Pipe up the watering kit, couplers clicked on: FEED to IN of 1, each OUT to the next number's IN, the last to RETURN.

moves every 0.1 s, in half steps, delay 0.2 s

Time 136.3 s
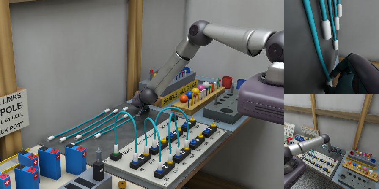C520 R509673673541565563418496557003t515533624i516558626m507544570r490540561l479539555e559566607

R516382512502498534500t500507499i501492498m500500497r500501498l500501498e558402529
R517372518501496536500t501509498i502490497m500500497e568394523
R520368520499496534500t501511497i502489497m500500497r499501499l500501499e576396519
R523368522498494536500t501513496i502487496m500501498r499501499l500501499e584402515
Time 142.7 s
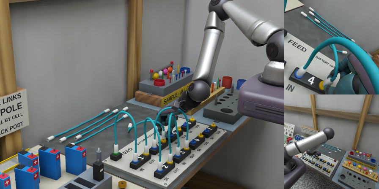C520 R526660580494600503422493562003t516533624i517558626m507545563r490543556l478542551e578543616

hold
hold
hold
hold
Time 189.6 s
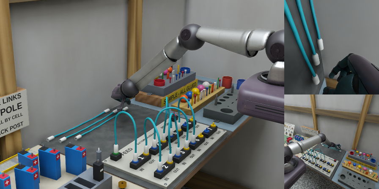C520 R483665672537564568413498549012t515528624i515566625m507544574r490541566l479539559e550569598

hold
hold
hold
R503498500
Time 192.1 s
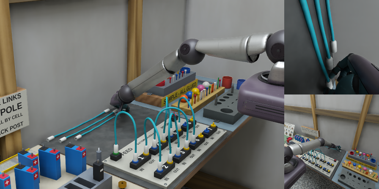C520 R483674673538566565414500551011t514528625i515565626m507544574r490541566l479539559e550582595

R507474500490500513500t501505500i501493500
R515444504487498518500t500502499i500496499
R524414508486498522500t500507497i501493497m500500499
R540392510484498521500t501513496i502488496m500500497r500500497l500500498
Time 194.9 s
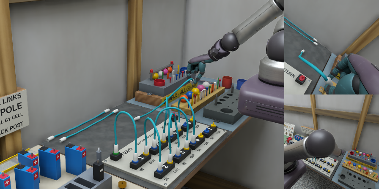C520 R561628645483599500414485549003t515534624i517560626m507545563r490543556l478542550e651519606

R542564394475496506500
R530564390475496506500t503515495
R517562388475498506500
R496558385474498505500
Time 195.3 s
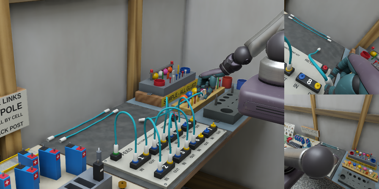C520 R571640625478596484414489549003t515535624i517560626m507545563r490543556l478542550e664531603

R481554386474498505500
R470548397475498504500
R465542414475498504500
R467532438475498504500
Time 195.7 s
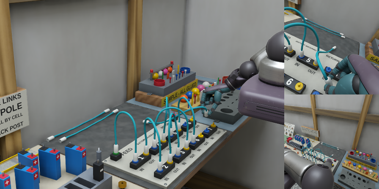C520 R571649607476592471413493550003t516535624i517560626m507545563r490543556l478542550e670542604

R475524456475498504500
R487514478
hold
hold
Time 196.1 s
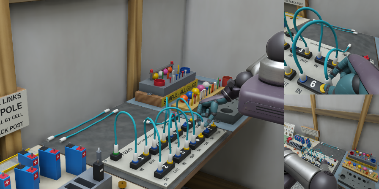C520 R565655594474586457413498549003t516535624i517560626m507545563r490543556l478542550e667552608

hold
hold
hold
R497500498
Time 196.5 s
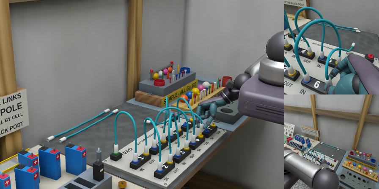C520 R565656593474585454413500549003t516535624i517560626m507545563r490543556l478542550e666552610

R495500496
hold
hold
hold
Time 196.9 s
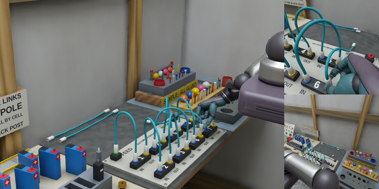C520 R564656593474585454413500549003t516535624i517560626m507545563r490543556l478542550e666553610

hold
hold
hold
hold
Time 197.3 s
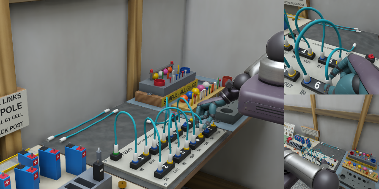C520 R564656593474585454413500549003t516535624i517560626m507545563r490543556l478542550e666553610

hold
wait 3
Re501504498
hold
Re506510495
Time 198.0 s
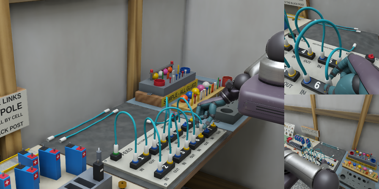C520 R564656593474585454413500549003t516535624i517560626m507545563r490543556l478542550e666553610

hold
hold
R501506496
R500512493
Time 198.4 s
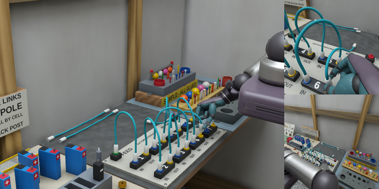C520 R564656593474585454413500549003t516535624i517560626m507545563r490543556l478542550e667554609

R500518493
R501518496503500500500
R500512497514500495500e502510501
R500504497527500488500e490494507
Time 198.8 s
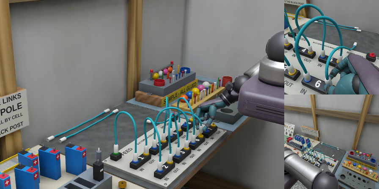C520 R564659592474585454413500549003t516535624i517560626m507545563r490543556l478542550e667556609

R498498496540502483500
R497496498546502482500
R500498497544502481500
R501498498543502480500
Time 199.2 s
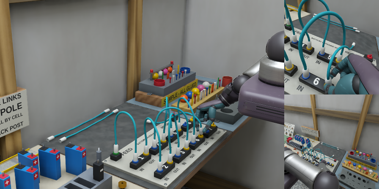C520 R564660592480592468413498549003t517535624i517560626m507545563r490543556l478542550e666556610

R501500498543502480500
R501500498542502481500
R501500498530500487500t498515495i501484494e464520521
hold
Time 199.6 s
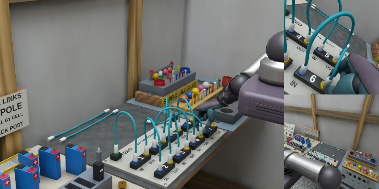C520 R565660592490599492413495549003t518535624i517560626m507545563r490543556l478542550e659556614

hold
hold
hold
hold
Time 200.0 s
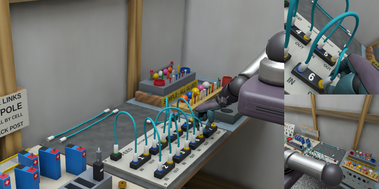C520 R565660593494600502413494549002t517535624i516559626m507545563r490543556l478542550e655558617

R500502497t500518494i504481493m500500501l500500501
R500506497t501529487i506471486r500500501
R500512497t503535482i507464480
R500520497t503535482
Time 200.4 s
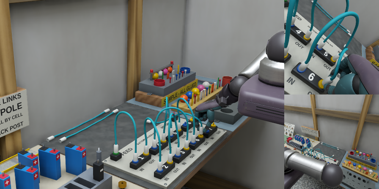C520 R565660593494600502413494549002t517535624i517559626m507545563r490543556l478542551e655558617

R500526497r500500499
R500530497m500500499
R501528498t503534482
hold
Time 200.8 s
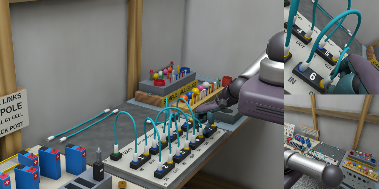C520 R565661593494600503413494549000t517537623i516559626m507545563r490543556l478542551e655560617

Rt507520489i506472483
Rl501500499
Rt505491506i499503503m499498512r500497510l501497508
Rt505492506
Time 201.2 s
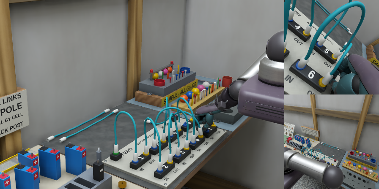C520 R565664594495600504413493549000t510551618i517551623m507545562r490543556l478542551e655563617

Rt506495505i500500502
Rt504500502i500500499
Rt504503501
Rt505505499i502491497
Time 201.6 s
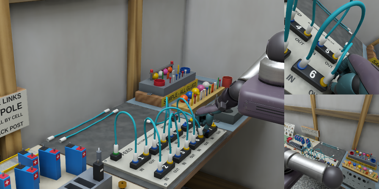C520 R565664594495600503413494549000t511544624i516557627m506543574r490540565l478539559e655563617

Rt506514494i504478493m500500498r500501498l501500499
Rt506515493i504477492m500500497r500500497l501500497
R497504488t506515493i503476491m500500497r500500497
Ri503477490m501500497r500500497l500500498
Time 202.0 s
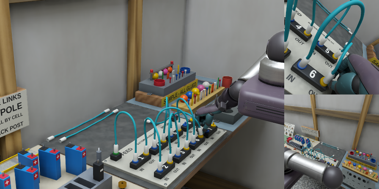C520 R565664594495600503413494549000t511548623i518556627m506543573r490541565l479539559e655563617

Rt507515493i504476489m501500497l500501498
Rt507516493i505475489m500500497r500501498
Rt507517492i505475488m500500497r500501498l500501498
Rt507518492i505474488
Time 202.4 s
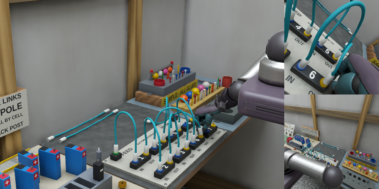C520 R565664594495600503413494549000t510548622i516554626m507543569r490540561l479540555e655563617

Rt508519491i506473487m500501498r500501498
Rt508520490i506472486l500500499
Ri506471486
Rt508521490i506470485m500500499
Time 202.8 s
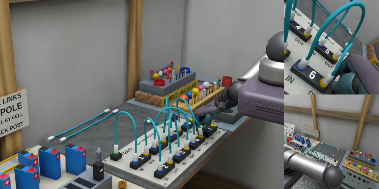C520 R564664594494600503413494549000t510549622i516554626m506544567r490542559l478540554e655563617

Rt508522489i506469484l500501499
Rt509523488i507468483m500500498r499501499
Rt509523488i506467482
Rt510524487i507467481
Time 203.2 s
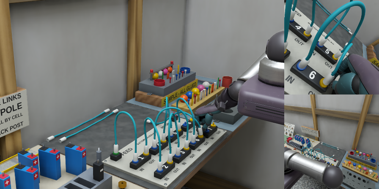C520 R564664594494600503413493549000t509550621i516554626m506545566r490542558l478541553e655563617

Rt510525486i507466480r500500499
Rt510525486i507465480m500500499l501500499
Rt510526485i507465479
Rt511527484i508464478m500500498l500500499
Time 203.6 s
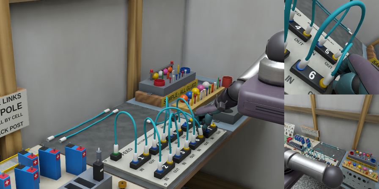C520 R564664594494600503413493549000t509550621i517552626m506545565r490543557l478541552e655563617

Rr500501499
hold
hold
hold
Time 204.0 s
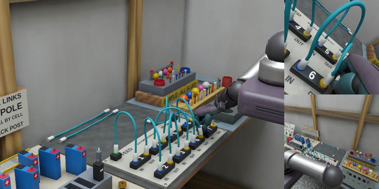C520 R564664594494600504413493549000t508551620i517552626m506546564r490543556l478541551e655563617

hold
hold
hold
hold
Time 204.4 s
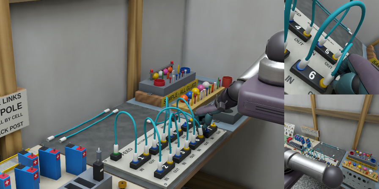C520 R564664594494600504413493549000t508552620i516552626m506546564r490543556l478541551e655563617

hold
hold
hold
hold
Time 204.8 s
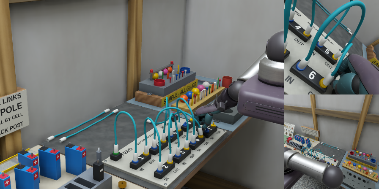C520 R564664594494600504413493549000t508552620i517552626m506546564r490543556l478541551e655563617

Rt511525485
hold
hold
hold
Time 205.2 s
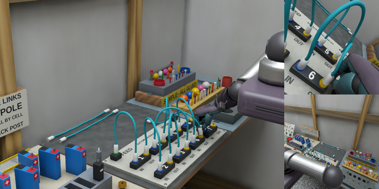C520 R564664594494600504413493549000t508553619i517551625m506546564r490543556l478541551e655563617

hold
hold
hold
Rt511523486
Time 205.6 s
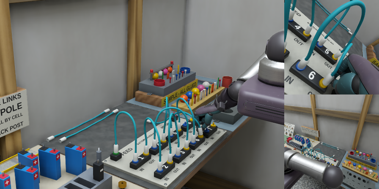C520 R564664594494600504413493549000t508554619i517551625m506546563r490543556l478541551e655563617

R502502487t511520489i507468481m500499500
R501498496t509505497i503483491m500500502r500498503l501499502
R500488500t508485504i500504499m500498505r500496505l500499504
R501472498493500502500t507478505i498513501m500498509r500498508l501498505e512466494
R500464493491500506500i497513501
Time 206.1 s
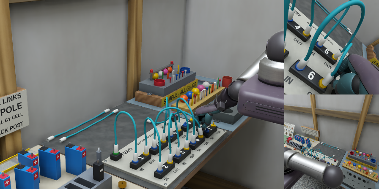C520 R564664595495600503413494549000t509552620i518550625m506546564r490542558l478541552e654563618

R496472485m500500505r500500504l500500502
R494488481t501495501r500500502l500500502
R496496482t500498500
R501500486l501500502
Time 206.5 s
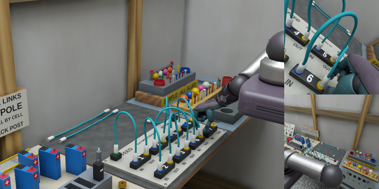C520 R564660593492600499413494550007t515532624i515563625m506544573r490540565l478539557e656558616

hold
hold
hold
hold
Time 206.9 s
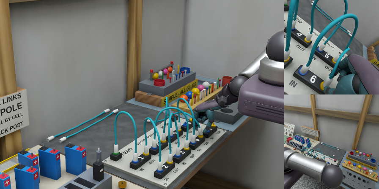C520 R564659592492600499413494549009t515530624i515564626m506544574r490540566l479539559e656559617

Ri500499500
hold
R501500498i500498500
hold
Ri500498499
hold
Ri500498499
hold
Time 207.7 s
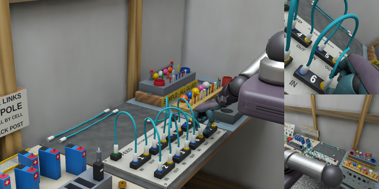C520 R564659592492600499413494549009t515530624i515564626m506544574r490540566l479539559e656559617

R500500497
R498500493
R497500490
hold
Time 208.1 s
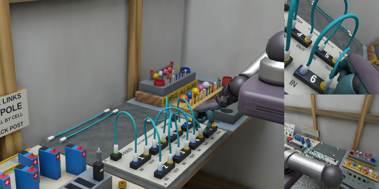C520 R564660592492600499413494549008t515530624i515563625m506544574r490540566l479539559e656559617

hold
hold
R500498497i500498500
hold
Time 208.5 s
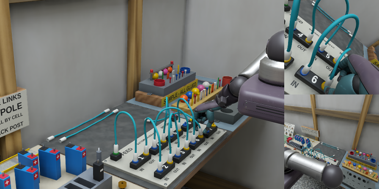C520 R563660591492600499413494550008t515530624i515563625m506544574r490540566l479539559e655560617

Rt500505500i500501500
R498498499
R499500502499500502500
R504500508494500508500t500504500
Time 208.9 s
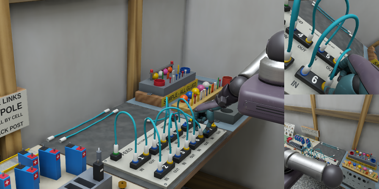C520 R563660591492600499413494549008t515531624i515564626m506544574r490540566l479539559e655560617

R510500510493500510500t500502499i500498499m500499500
R510500507494500508500t501507498i501492498m500499499r500500499l500500499
Rt501512496i502487497m500500497r500500497l500500497
Ri502488497m500500497
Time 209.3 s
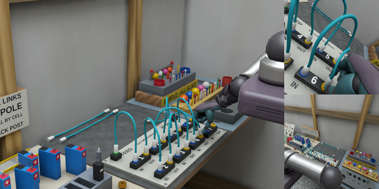C520 R564660591489599496414492550004t515535625i515564625m506544574r490540566l479539559e659559615

Rt500506498i501493498m500500497r500500497l501501498
Rt500505499i500495499m500500497r500500497l501501498
Rm500500497l500501498
Rm500500497r500500497l500500498
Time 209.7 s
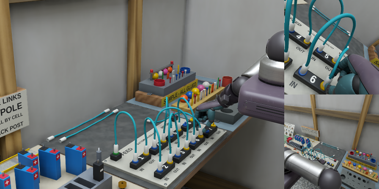C520 R564660592488599495414492550002t515536624i516562625m506544571r490540563l479540556e661559614

R500502500t500506498i501493498m500500497r500501498l500500498
R500504500
hold
Rt500508498i501492498m500500499r500501499
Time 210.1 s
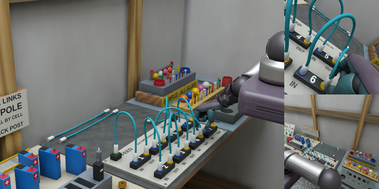C520 R564660592487599495414492550002t515536624i515562625m507544567r490541559l479541553e661559614

Rt501509497i502491497m500501498r500501498l500501499
Rt501511497i502489497m500501498
Rt501512496i502488496m500501498r500501498l500501499
R500502497t500511497i501489497m500500499r500501499
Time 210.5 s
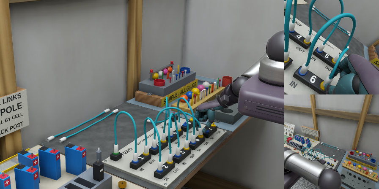C520 R564660592487599495414492550002t515536624i515562625m507544565r490542558l479541553e661560614

R496500495t500505498i501493498m500500502r500499502l501499502
R495498494t500498500i500498500m500499507r500499504l500499503
Rt500495500i500500501m500499509r500498508l500498504
Rl500499503
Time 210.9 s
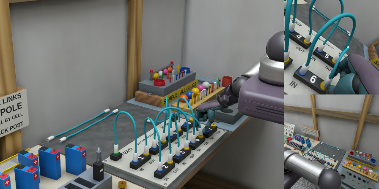C520 R564660592488599495414492550002t515536624i515562625m507545564r490542557l478541552e661560614

Rt500497500m500499504r500499505
Rt500499500i500499499m499500502l500500502
hold
R500500497l500500502
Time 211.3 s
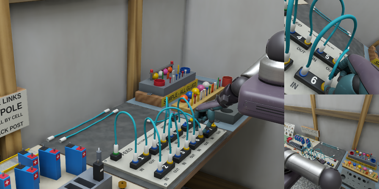C520 R564660591488599495414492550007t515531624i515563626m507543573r490540566l478540556e660560614

R498500496
R498498493l501499502
hold
hold
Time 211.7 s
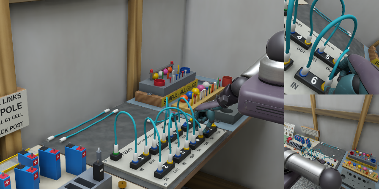C520 R563660591488599495414492550007t515531624i515562625m506544574r490540566l478540559e660560614

hold
hold
Rt500504500
hold
Rt500504500i499500500
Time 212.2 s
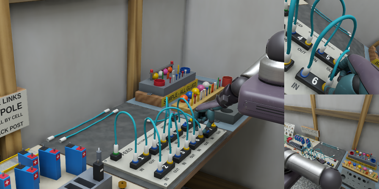C520 R563659591488599495414492550007t515531624i515562625m506544574r490540566l479539560e659560615

Rt500502499i500497499
Rt501508497i502490497m500500498r500501498l500501498
Rt502515495i503484495m500500497r500500497l500500497
Rt502516495i503483494m500500497l501500497
